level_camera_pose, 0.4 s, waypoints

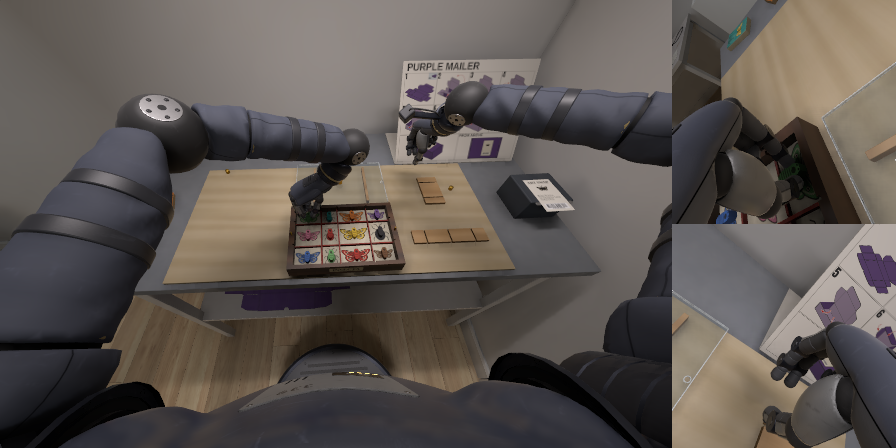R 222 404 527, 0 100 0, -4 0 100, 25, tips 15 27 124, 24 67 125, 6 68 124, -10 40 65, -21 39 59. L -77 476 374, -3 99 -16, 99 4 10, 2, tips 16 -34 124, 16 -56 125, 7 -45 63, -10 -43 56, -22 -42 51. Base. Camera 524, 0 81 58, 100 0 0
R555601382500600500496500600025t500500500i500500500m500500500r500500500l500500500 L481619343497599484599504510002t500500500i500500500m500500500r500500500l500500500 B500500500

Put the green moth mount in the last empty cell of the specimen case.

R555601382500600500496500600028t500498501i500502501m500501501r500500502l500500501 L481620344498599484599504510000t500499500i500501500m500501501
